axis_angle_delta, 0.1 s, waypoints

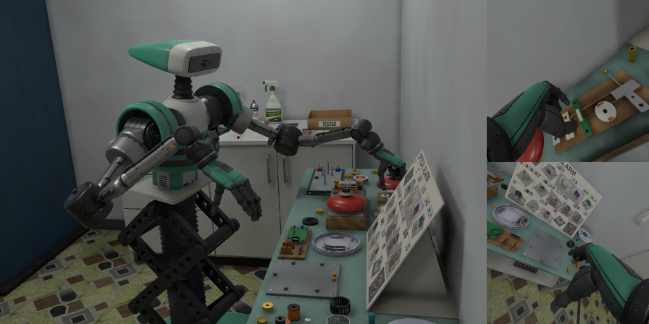R 430 -361 193, 0 -1 -100, 100 9 0, 96, tips 15 -12 123, 21 106 124, 4 106 125, -13 107 122, -28 104 102. L 674 276 68, 0 0 -100, -98 -22 0, 22, tips 15 -21 125, 16 -72 125, 6 -44 74, -10 -40 66, -21 -39 59. Base. Camera 1020 -1348 648, -47 84 -28, 88 47 -7

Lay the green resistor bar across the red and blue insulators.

right position: 0.0 0.0 0.0; rotation: 1.00 -0.08 -0.01 0.9; thumb: 0.0 0.0 0.0; index: 0.0 0.0 0.0; middle: 0.0 0.0 0.0; ring: 0.0 0.0 0.0; little: 0.0 0.0 0.0
left position: 0.2 -0.4 -2.5; rotation: -0.54 -0.84 0.09 0.1; gripper: 2.2; thumb: 0.0 0.0 0.0; index: 0.0 0.0 0.1; middle: 0.0 0.0 0.0; ring: 0.0 0.0 -0.1; little: 0.0 -0.1 -0.1
base: 0.0 0.0 0.0
